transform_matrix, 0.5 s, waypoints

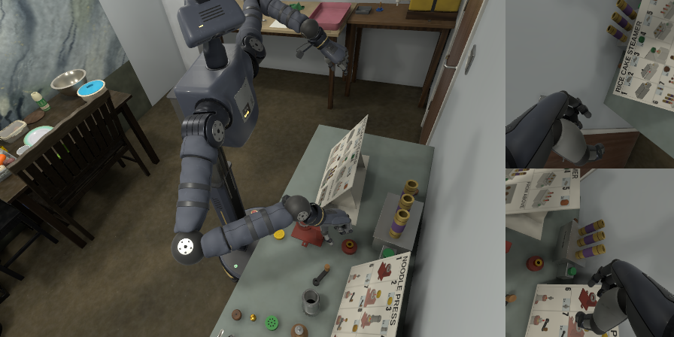R 490 -308 1089, 32 -26 -91, 63 77 0, 31, tips 15 15 124, 15 78 125, 7 44 74, -10 40 66, -21 39 59. L 399 399 1241, 22 36 -91, -85 53 0, 32, tips 15 -15 124, 15 -79 126, 6 -43 74, -10 -41 66, -22 -39 59. Base. Camera 489 -782 1963, -31 60 -74, 94 29 -15
right matrix: -0.704 0.633 0.323 0.490 0.577 0.774 -0.260 -0.308 -0.414 0.003 -0.910 1.089; gripper: 0.031; thumb: 0.015 0.015 0.124; index: 0.015 0.078 0.125; middle: 0.007 0.044 0.074; ring: -0.010 0.040 0.066; little: -0.021 0.039 0.059
left matrix: -0.479 -0.849 0.223 0.399 -0.771 0.528 0.355 0.399 -0.419 -0.002 -0.908 1.241; gripper: 0.032; thumb: 0.015 -0.015 0.124; index: 0.015 -0.079 0.126; middle: 0.006 -0.043 0.074; ring: -0.010 -0.041 0.066; little: -0.022 -0.039 0.059
base: 0.000 0.000 0.000

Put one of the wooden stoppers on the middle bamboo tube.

right matrix: -0.276 0.953 0.125 0.367 0.867 0.303 -0.396 -0.405 -0.415 -0.001 -0.910 1.020; ring: -0.010 0.040 0.065
left matrix: -0.478 -0.849 0.223 0.399 -0.771 0.528 0.356 0.399 -0.420 -0.002 -0.908 1.241; gripper: 0.031; thumb: 0.016 -0.015 0.124; middle: 0.006 -0.043 0.073; little: -0.022 -0.039 0.060
